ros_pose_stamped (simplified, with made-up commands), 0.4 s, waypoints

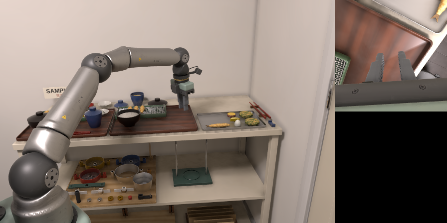R 711 69 907, 8 1 -100, -22 -97 -2, 25. Base. Camera -138 -672 1333, 66 65 -37, 69 -72 -4
pose: {position: {x: 0.7108, y: 0.0690, z: 0.9070}, orientation: {x: -0.993, y: 0.113, z: -0.039, w: 0.007}}
gripper: {position: 0.0248}
base: {forward: 0.0000, left: 0.0000, turn_left: 0.000}

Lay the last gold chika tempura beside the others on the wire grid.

pose: {position: {x: 0.7479, y: -0.0462, z: 0.9127}, orientation: {x: -0.936, y: 0.352, z: -0.019, w: -0.006}}
base: {forward: -0.0001, left: -0.0001, turn_left: 0.000}
